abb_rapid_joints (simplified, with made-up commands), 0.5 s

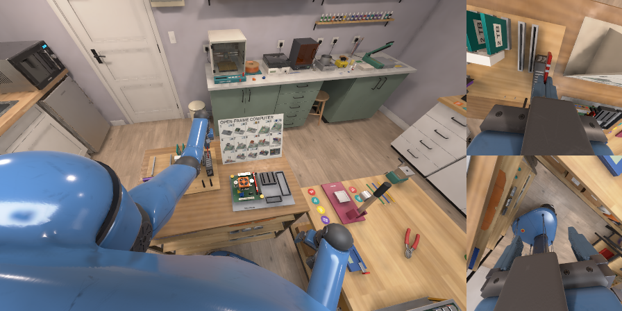R joints 6 -20 132 0 -112 9, 300 -239 985, 0 0 -100, -26 -97 0, 94. L joints 18 43 51 0 -95 12, 648 397 1006, 0 0 -100, 50 -87 0, 5. Torso joints 815. Base. Head 20 52. Camera 101 26 1733, 58 21 -79, 34 -94 0
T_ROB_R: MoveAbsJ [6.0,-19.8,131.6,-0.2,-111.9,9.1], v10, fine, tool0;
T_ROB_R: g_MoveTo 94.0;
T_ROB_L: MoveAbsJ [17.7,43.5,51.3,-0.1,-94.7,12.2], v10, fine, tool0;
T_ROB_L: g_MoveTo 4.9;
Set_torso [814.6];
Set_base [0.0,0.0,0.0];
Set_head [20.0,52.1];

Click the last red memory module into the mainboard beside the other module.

T_ROB_R: MoveAbsJ [6.1,-19.8,131.7,-0.2,-111.9,9.0], v10, fine, tool0;
T_ROB_L: MoveAbsJ [6.4,33.4,69.3,-0.3,-102.5,22.3], v300, fine, tool0;
T_ROB_L: g_MoveTo 0.0;
Set_base [-0.1,-0.1,0.0];
Set_head [19.9,52.1];
